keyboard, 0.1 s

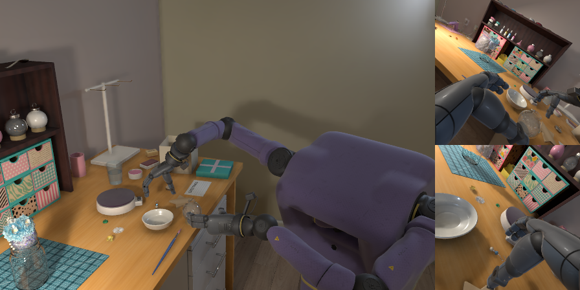R -205 623 1163, 0 100 0, -99 0 -11, 78, tips 17 -7 105, 26 87 107, 7 87 107. L -33 588 956, -42 26 87, 90 0 43, 83, tips 17 11 104, 26 -92 107, 7 -92 107. Camera 682, 0 36 93, 100 0 0

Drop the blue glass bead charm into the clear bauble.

R> a1 f1 x12 thumb 0 9 0 index 0 -9 0 middle 0 -10 0
